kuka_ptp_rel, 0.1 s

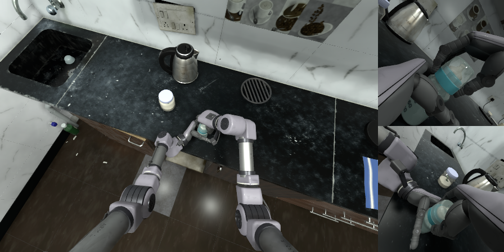R joints 11 -3 88 -156 73 131, 500 -63 96, 0 -1 -100, 68 73 -1, 43, tips 15 17 124, 23 76 126, 5 74 125, -13 67 122, -32 68 109. L joints 19 -10 43 104 -50 -41, 511 -95 59, 2 -100 -5, -100 -1 -6, 50, tips 17 20 120, 20 -45 120, 5 -47 110, -11 -45 112, -35 -80 110. Torso joints 617. Base. Camera 216 2 844, 36 1 -93, 3 -100 0

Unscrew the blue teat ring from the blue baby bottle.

R: PTP_REL {A1 1.25, A2 0.52, A3 -2.04, A4 2.42, A5 1.54, A6 -4.48}
R: GRIP(28.0)
L: GRIP(35.3)
